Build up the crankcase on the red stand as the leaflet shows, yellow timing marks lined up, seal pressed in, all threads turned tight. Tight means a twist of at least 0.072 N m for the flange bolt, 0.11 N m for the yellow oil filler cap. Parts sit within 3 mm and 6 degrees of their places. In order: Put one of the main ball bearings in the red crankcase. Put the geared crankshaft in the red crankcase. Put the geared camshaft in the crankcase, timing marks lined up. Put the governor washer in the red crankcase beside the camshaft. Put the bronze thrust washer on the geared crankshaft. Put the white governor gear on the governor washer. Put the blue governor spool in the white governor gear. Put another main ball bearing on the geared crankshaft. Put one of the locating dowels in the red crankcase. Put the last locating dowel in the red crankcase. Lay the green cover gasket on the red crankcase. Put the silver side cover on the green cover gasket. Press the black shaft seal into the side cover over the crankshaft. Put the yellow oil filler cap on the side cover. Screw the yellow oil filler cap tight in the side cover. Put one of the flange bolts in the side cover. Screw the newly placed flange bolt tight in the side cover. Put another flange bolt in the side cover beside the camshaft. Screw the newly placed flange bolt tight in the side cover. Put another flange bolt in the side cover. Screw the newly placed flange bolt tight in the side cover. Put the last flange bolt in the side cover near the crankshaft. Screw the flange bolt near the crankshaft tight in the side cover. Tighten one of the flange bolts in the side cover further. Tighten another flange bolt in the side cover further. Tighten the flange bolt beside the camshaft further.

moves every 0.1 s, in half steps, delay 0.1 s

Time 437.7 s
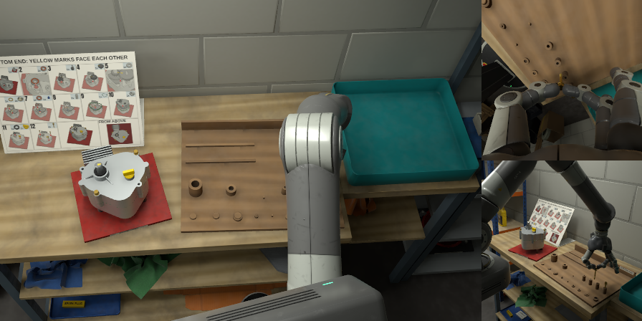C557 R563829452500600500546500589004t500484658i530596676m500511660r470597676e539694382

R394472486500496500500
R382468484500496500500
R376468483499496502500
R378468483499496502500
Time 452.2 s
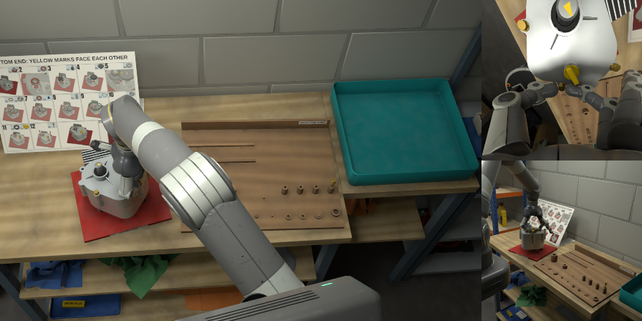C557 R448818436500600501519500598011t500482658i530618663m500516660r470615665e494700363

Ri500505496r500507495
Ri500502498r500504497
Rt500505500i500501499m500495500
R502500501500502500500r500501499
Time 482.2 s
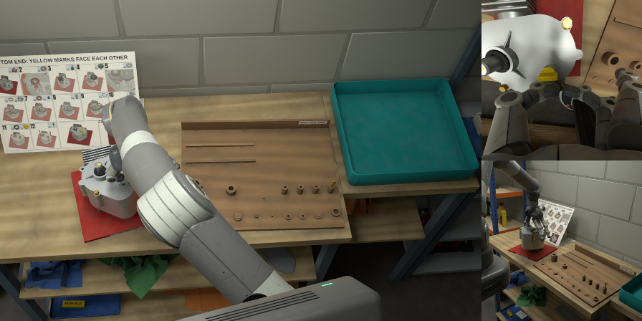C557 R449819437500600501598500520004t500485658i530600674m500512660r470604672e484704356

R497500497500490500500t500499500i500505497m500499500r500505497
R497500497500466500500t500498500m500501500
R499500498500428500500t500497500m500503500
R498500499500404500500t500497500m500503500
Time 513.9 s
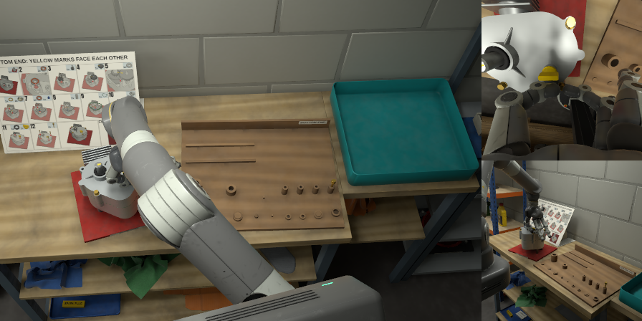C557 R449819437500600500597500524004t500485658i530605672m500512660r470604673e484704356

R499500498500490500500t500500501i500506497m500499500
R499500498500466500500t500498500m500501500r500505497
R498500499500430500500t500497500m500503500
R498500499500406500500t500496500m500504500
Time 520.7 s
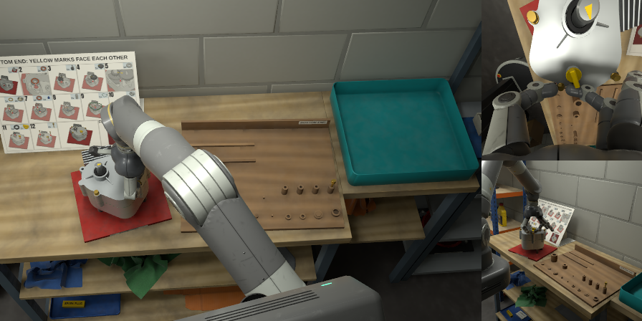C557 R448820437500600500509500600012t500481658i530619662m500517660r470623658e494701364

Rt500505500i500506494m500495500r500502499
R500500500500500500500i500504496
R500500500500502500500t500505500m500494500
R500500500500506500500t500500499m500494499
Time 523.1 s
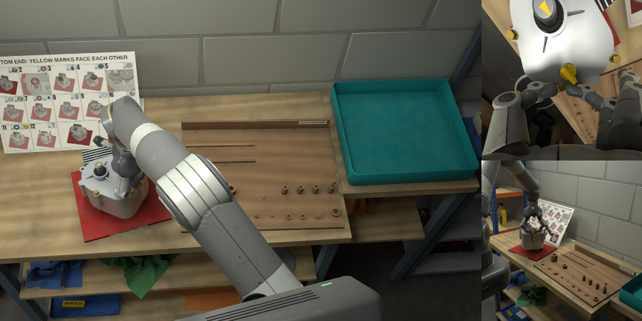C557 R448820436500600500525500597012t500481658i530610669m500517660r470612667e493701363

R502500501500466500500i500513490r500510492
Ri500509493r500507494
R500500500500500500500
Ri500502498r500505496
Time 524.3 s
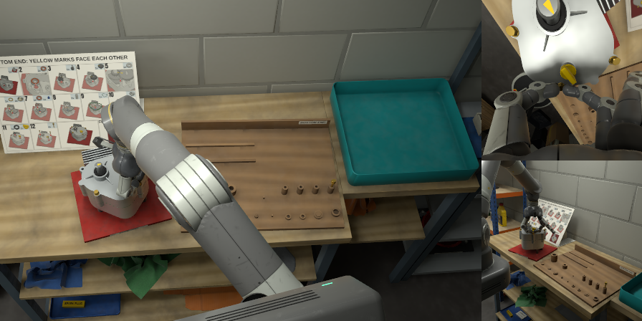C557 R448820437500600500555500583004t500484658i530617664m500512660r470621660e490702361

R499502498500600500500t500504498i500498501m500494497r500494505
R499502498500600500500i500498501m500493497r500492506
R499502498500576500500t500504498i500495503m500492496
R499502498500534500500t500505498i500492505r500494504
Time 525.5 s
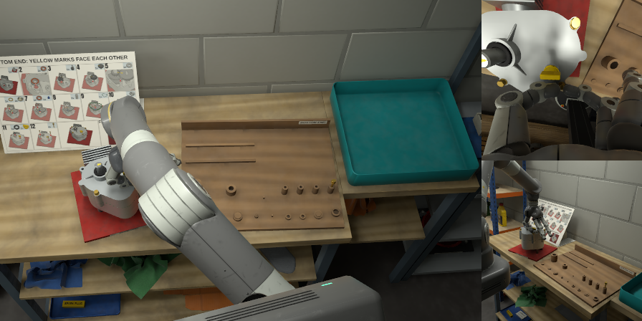C557 R448818436500600500595500530006t500484657i530614665m500513660r470613666e485704356

R500492500i500504497r500505496
Ri500506495r500506495
Rt500499501i500507494r500507495
Rt500499501i500506495r500506495
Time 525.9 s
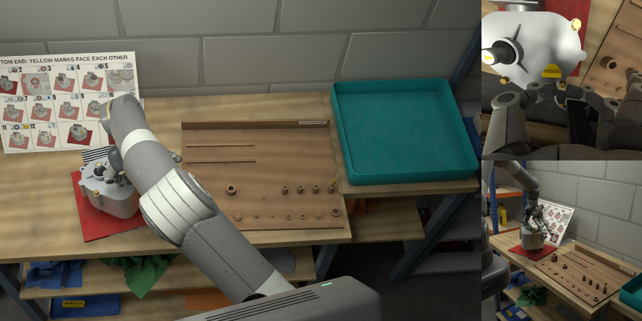C557 R448817436500600500595500531013t500481657i530620661m500517660r470621660e485703356

R504490501500496500500i500504497
R512472501500492500500i500503498r500501499
R534468503500482500500r500503497
R564478507500462500500r500503497
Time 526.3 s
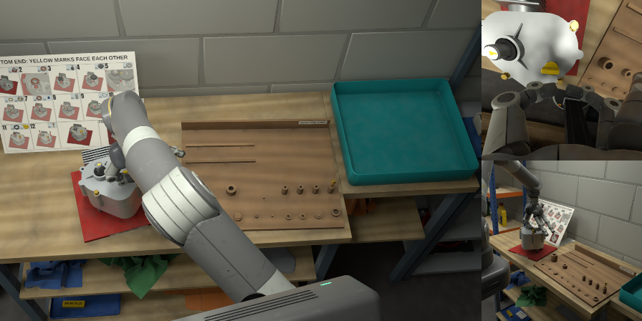C557 R452813437500600501592500538014t500480658i530625657m500517660r470621660e488700356

R590488512499446502500r500505496
R610496515499436502500
R618498516500432500500
R618498516501430498500
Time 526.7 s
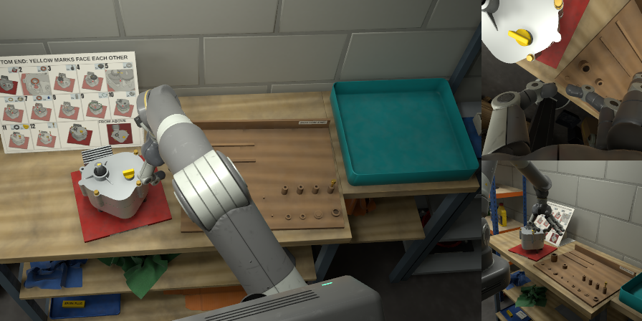C557 R474812440499600501565500576014t500480658i530625657m500517660r470623659e503691360

R616500515499428498500
R619502514498428499500
R621500514500430500500
R618500516500430500500
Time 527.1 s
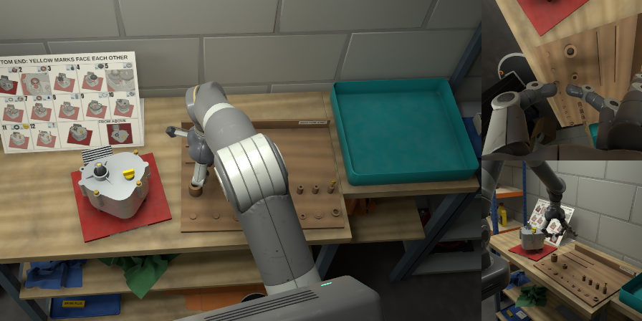C557 R501812443499600501515500599014t500480658i530625657m500517660r470623658e519685364

R616500515500430500500
R618500516501430498500e556492513
R619500514501430498500
R617500513501428498500
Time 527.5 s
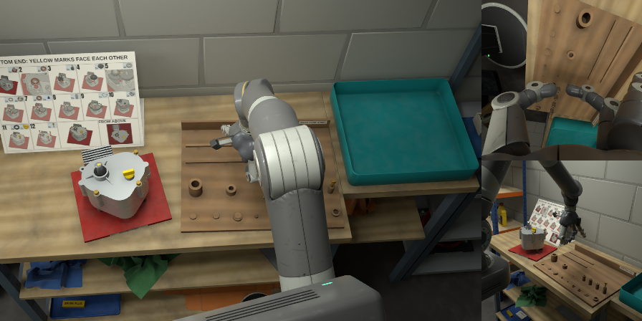C557 R527812447499600500461499592014t500480658i530625657m500517660r470623658e533683367

R618500516498430499500
R618500516498430499500
R618500516500430500500
R619500514502428499500
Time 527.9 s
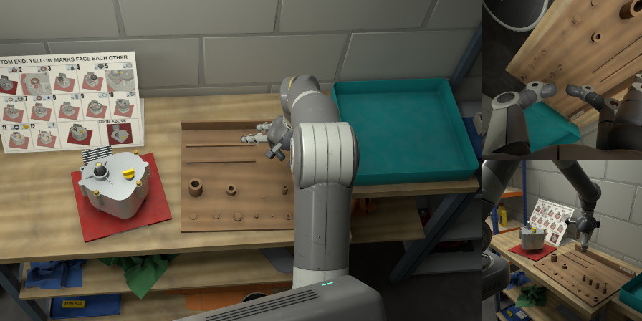C557 R553812450499600499418499558014t500480658i530625657m500517660r470623658e547684371

R618506516502430499500
R616516515500432500500
R600538513500438500500
R576568508501452498500
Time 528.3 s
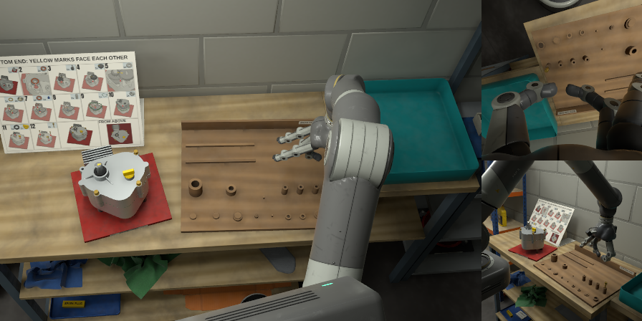C557 R578816453499600500400499509014t500480658i530625657m500517660r470624658e562689376

R548584507501472498500
R520582503500488500500
R504568501502496499500
R498550499502500499500
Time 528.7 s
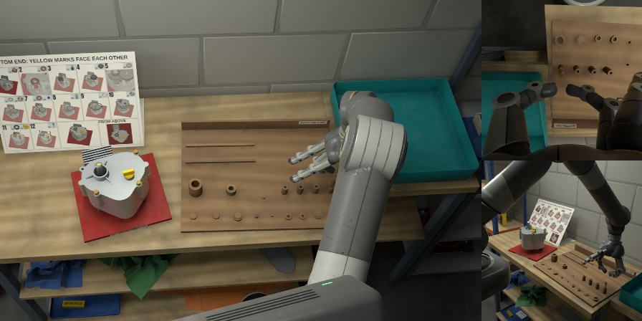C557 R585834454499600499400499495014t500480658i530625657m500517660r470624658e568698384

R499530498
hold
R500502500
hold
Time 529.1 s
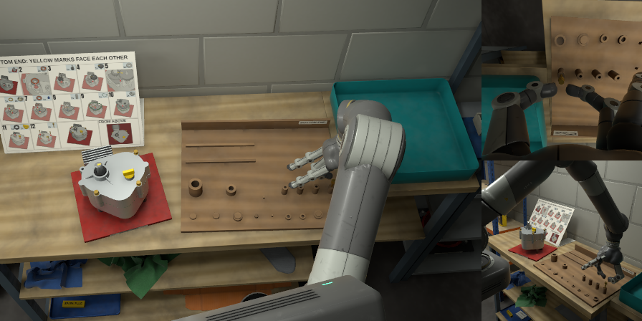C557 R585838454500600500400500495014t500480658i530625657m500517660r470624658e569700385

hold
hold
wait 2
R501516498
R501532496
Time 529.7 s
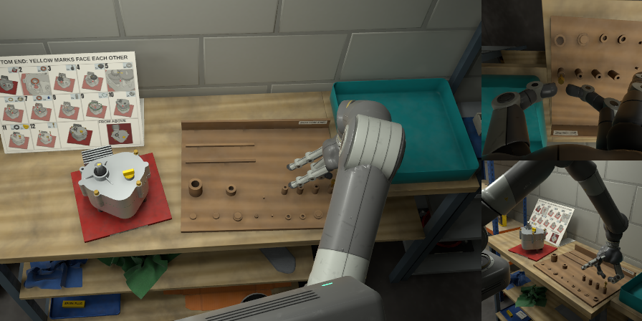C557 R584838454500600500400500495014t500480658i530625657m500517660r470624658e569700386

R499526498e493510511
Re491502504
R498498499
hold
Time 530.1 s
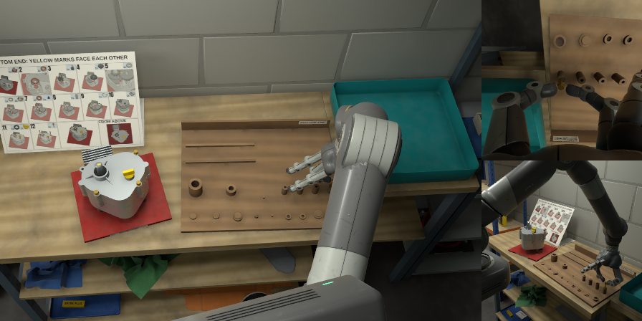C557 R584842454500600500400500495014t500480658i530625657m500517660r470624658e568702387

Rt500505500m500496500r500501499
Rm500495500
Rt500505500m500495500
Rt500504500m500495500
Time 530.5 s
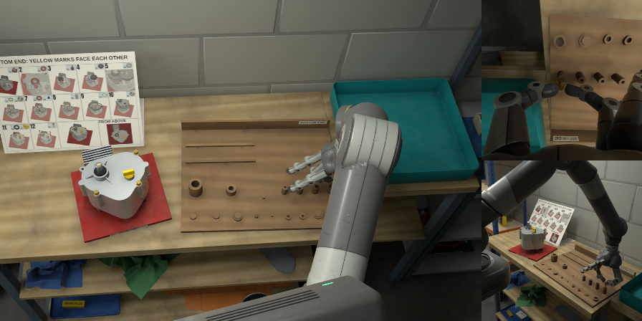C557 R584842454500600500400500495007t500484658i530625657m500514660r470623659e568702387

Rt500504500m500495500
Rt500500499m500498499
Rt500501498i500497502m500495497r500499500
Ri500495505r500497503
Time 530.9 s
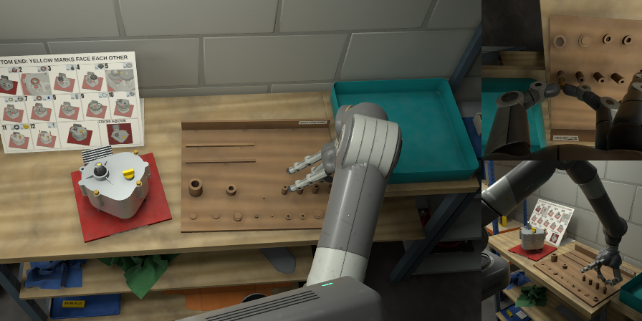C557 R584842454500600500400500495004t500485659i530625657m500512661r470622659e568702387

Rt500504498i500493506m500494497r500496503
Rt500505498i500492506r500496503
Rt500505497i500492506m500493496r500494504
Rt500506497i500492506m500492496r500492506
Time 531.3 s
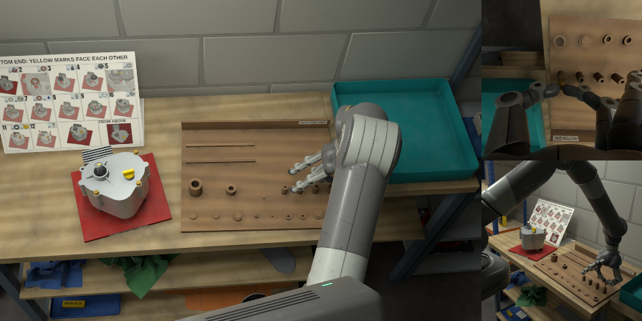C557 R584842454500600500400500495004t500485658i530615665m500511660r470616664e568702387

R500500500i500492505r500492505
R500494500i500492505r500492505
R500490500i500492505r500493504
R500484500i500492504r500492504
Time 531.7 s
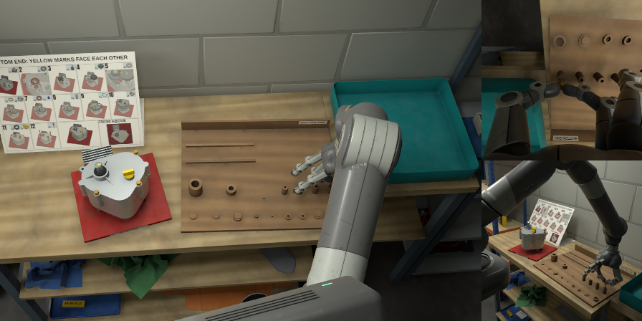C557 R584841454500600500400500495004t500485658i530606671m500512660r470606671e568701387

R500482500
R500474500i500496502r500494503
R500468500i500495502r500494503
R500466500
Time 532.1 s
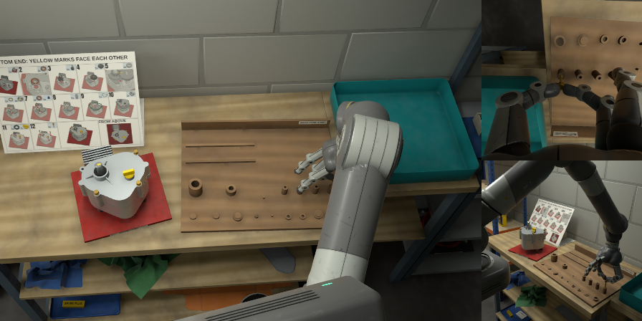C557 R584836454500600500400500495004t500485658i530599675m500512660r470598675e567698384

R500474500
R500484500
hold
hold
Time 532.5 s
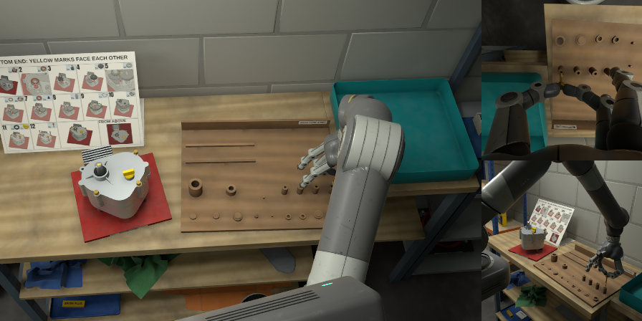C557 R584831454500600500400500495004t500485658i530595676m500512660r470595676e567696382

hold
R500478500
R500452500
R499426498
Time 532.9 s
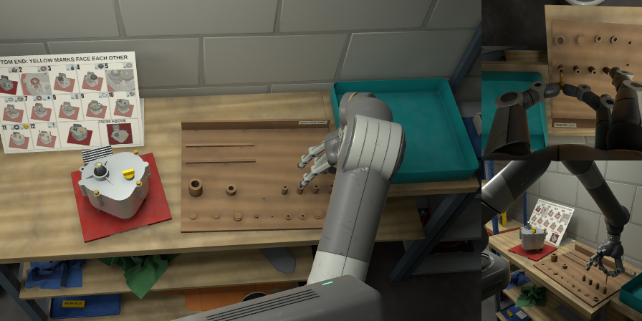C557 R585826454500600500400500495004t500485658i530595676m500512660r470595676e566694380

R499408498
R500390500
R496382501
R473382499500494500500
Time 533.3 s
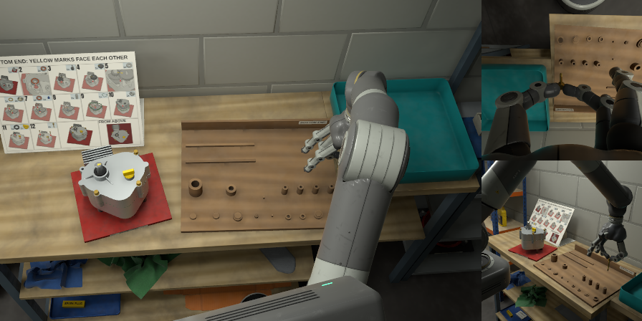C557 R584803454500600501400500495003t500485658i530595676m500512660r470595676e564685370

R447396498498486499500
R413428499498478499500
R388464499498472499500
R376488497498468499500
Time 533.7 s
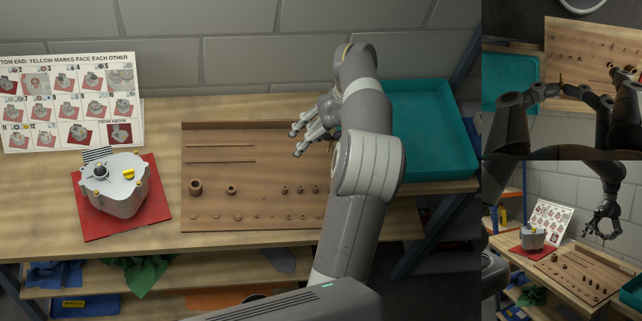C557 R567787453500600501402500480003t500485658i530595676m500512660r470595676e557679362

R374498497498468499500
R375500495498468501500
R375500495498468501500
R376500497498466499500
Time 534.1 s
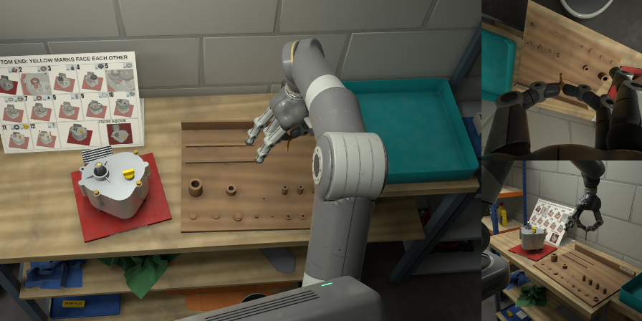C557 R539787452500600499410500456003t500485658i530595676m500512660r470595676e550679362

R376500497500466500500
R374502497499468502500
R375500495499468502500
R376500497500468500500
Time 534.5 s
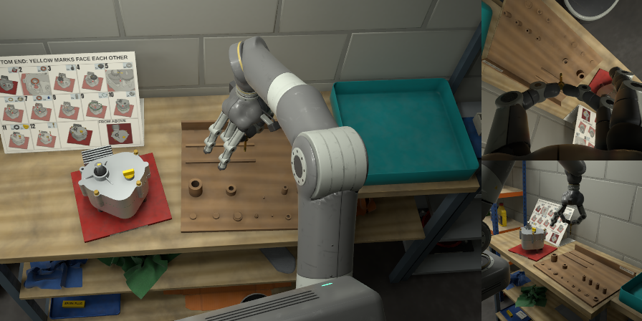C557 R511787451501600499424500434003t500485658i530595676m500512660r470595676e542681366

R376500497500468500500
R374500497499468502500
R377500496499468502500
R377502496500466500500
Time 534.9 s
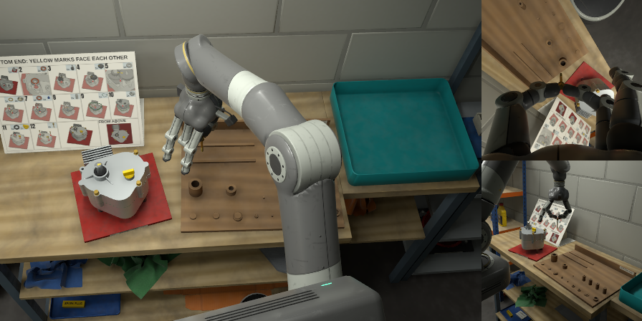C557 R483787450501600498443499418003t500485658i530595676m500512660r470595676e533687372

R374502497500466500500
R374500497500468500500
R377500496500468500500
R375500495502468501500
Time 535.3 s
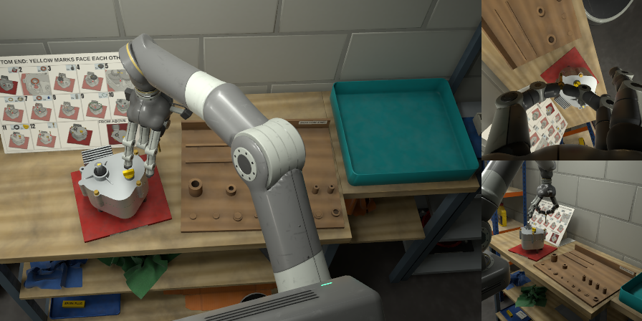C557 R456787449502600498466499406003t500485658i530595676m500512660r470595676e518697379

R377502496501468502500
R391502497499470502500
R405502499500474500500
R417502500502478501500
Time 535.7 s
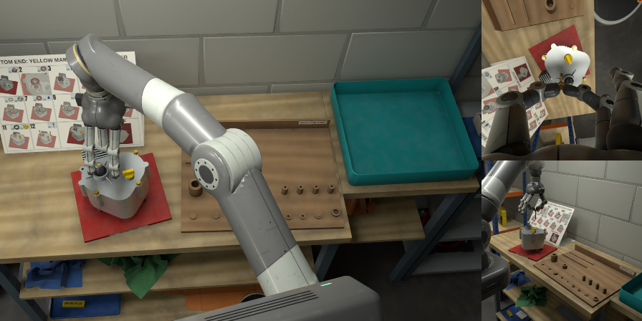C557 R431787448503600498488498401003t500485658i530595676m500512660r470595676e501713382

R434508499502484501500
R451512499502488501500
R458512501502488501500
R461510500502490501500
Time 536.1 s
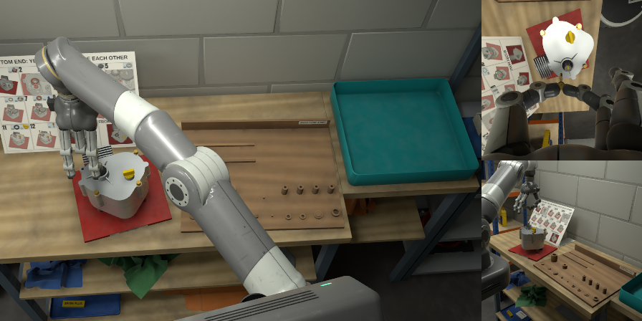C557 R418789448503600499500499400003t500485658i530595676m500512660r470595676e489728382

R471508498500494500500
R489504501
hold
hold
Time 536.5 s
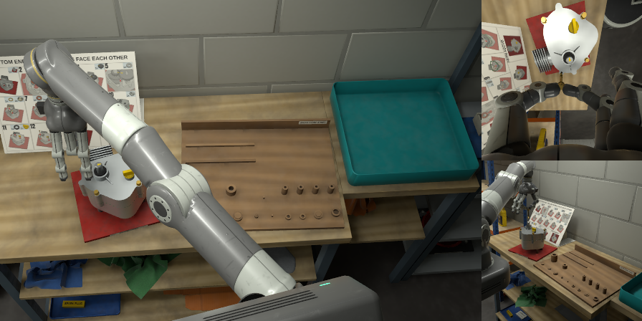C557 R415790448503600499502499400003t500485658i530595676m500512660r470595676e483738381

hold
R496508499500498500500
R494514498e501510504
R495516496500498500500e500514508
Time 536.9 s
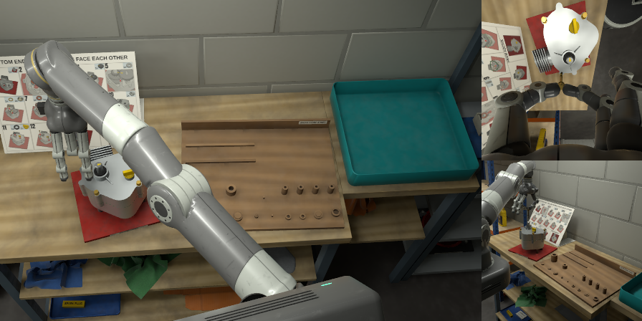C557 R414792447503600499503499400003t500485658i530595676m500512660r470595676e483739381

R496512499e498516508
R498512501e495516505
R498512501e493512502
R498512499501498498500
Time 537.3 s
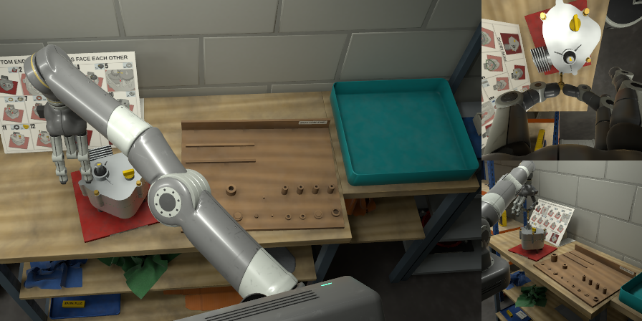C557 R413795447503600499504499400003t500485658i530595676m500512660r470595676e483743382

R499506498
hold
hold
hold
R500498500500494500500t500503498m500495497e514488508
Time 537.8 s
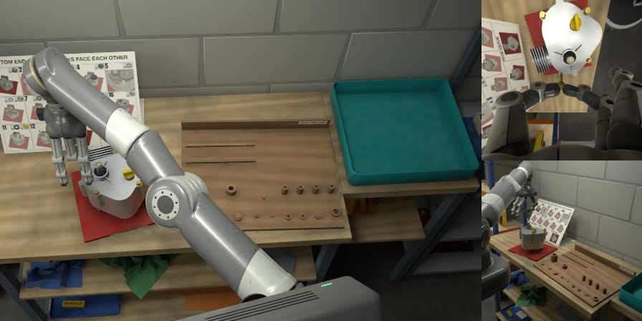C557 R413796447504600499505499400003t500485658i530595676m500512660r470595676e482744381

R502498499499486502500t500501500m500499500e528472520
R504498499499480502500t500499500m500501500
Rt500497500m500503500
R499498498t500495500m500505500
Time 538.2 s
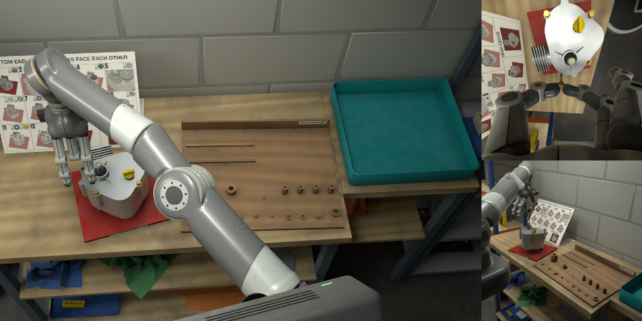C557 R414796447503600499515499401004t500484658i530595676m500512660r470595676e487739385

Rt500497500i500514493r500514493
Ri500517491r500519489
Ri500517490r500522486
Ri500516489r500514490
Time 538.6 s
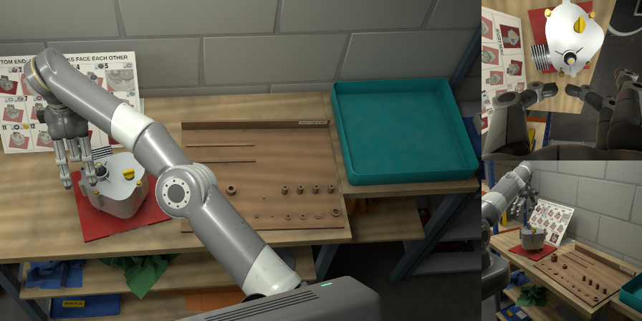C557 R413795447503600499515499401012t500481658i530608669m500516661r470609669e487739384

Ri500513490r500511492
R502500501502498501500r500506495
Ri500503497r500504496
R502500501500500500500i500505496
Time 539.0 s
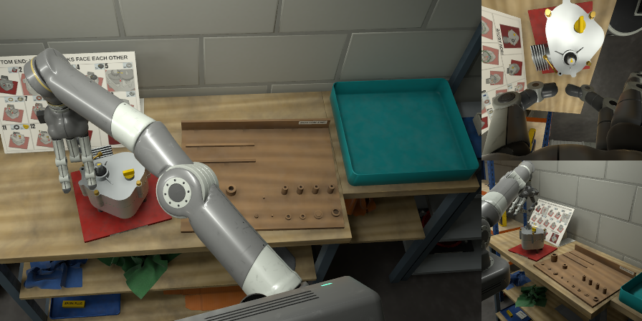C557 R413795447503600500516500401012t500481658i530621661m500517661r470623658e488737385

R500500500r500503498
Ri500503497r500503497
Rr500503497
hold
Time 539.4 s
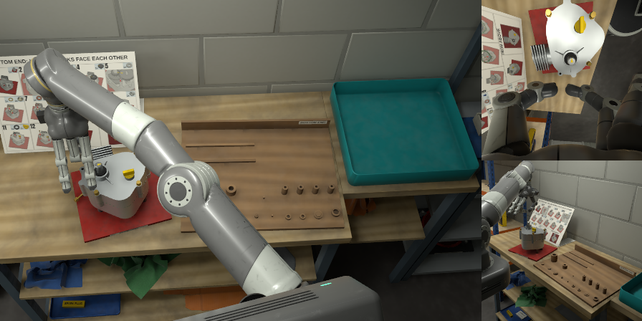C557 R413795447503600500516499401012t500481658i530624657m500517661r470624658e487738385

R500500500500504500500t500506500m500494500
R499500502500510500500
R501500502500514500500m500494499
R502500501500512500500t500504499m500494499
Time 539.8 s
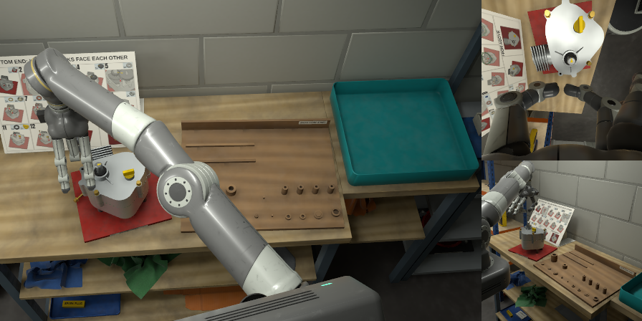C557 R414795447503600500511499401003t500485658i530624657m500512661r470624657e487739385

R500500500502526501500t500504500
R500500500502560501500t500504499m500497500
R500500500502586501500t500501499m500498499
R500500500502594501500t500501498i500495504m500496498r500495504
